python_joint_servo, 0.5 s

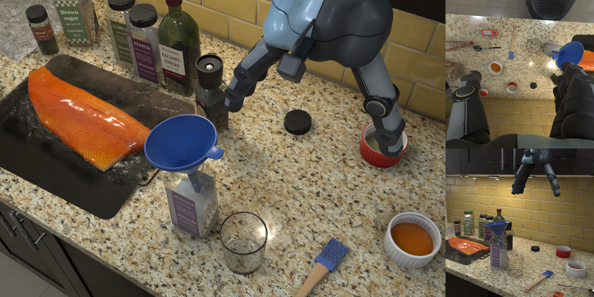R joints 27 12 -11 99 2 70 -129, 532 -353 403, 0 0 -100, 0 100 0, 152, tips 0 -92 176, 30 90 178, 0 90 178, -30 90 178. Torso joints 586. Camera 146 -484 835, 51 35 -78, 52 -85 -3
arm.servo_j([0.472, 0.203, -0.200, 1.720, 0.044, 1.222, -2.254])
arm.gripper.move(0.152)
arm.move_thumb(0.000, -0.092, 0.176)
arm.move_index(0.030, 0.090, 0.178)
arm.move_middle(0.000, 0.090, 0.178)
arm.move_ring(-0.030, 0.090, 0.178)
torso.move(0.586)

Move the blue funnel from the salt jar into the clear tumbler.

arm.servo_j([0.445, 0.169, -0.180, 1.777, 0.022, 1.191, -2.257])
arm.gripper.move(0.149)
arm.move_thumb(0.000, -0.087, 0.176)
arm.move_index(0.030, 0.085, 0.178)
arm.move_middle(0.000, 0.085, 0.178)
arm.move_ring(-0.030, 0.085, 0.178)
